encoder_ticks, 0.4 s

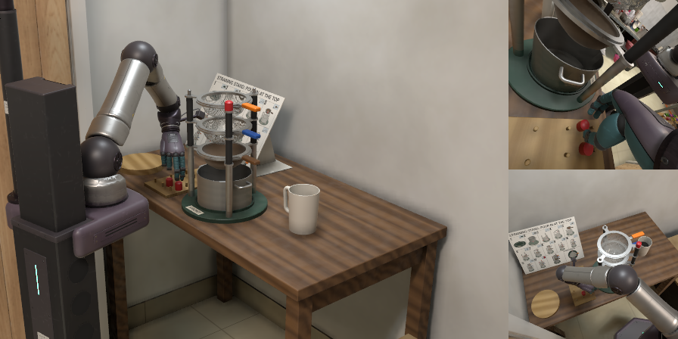R joints -22 56 5 71 -17 89 164, 516 144 65, 0 0 -100, -67 -74 0, 30, tips 15 25 124, 24 69 125, 6 69 125, -10 41 66, -22 39 59. Torso joints 609. Base. Camera -1103 -1334 937, 75 55 -36, 59 -81 1
1798,2683,2100,2853,1854,3057,3912,30,15,25,124,24,69,125,6,69,125,-10,41,66,-22,39,59,609,0,0,2048

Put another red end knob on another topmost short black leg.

1798,2704,2099,2854,1854,3036,3909,30,15,24,124,24,69,125,6,70,126,-10,41,65,-22,39,59,609,0,0,2048
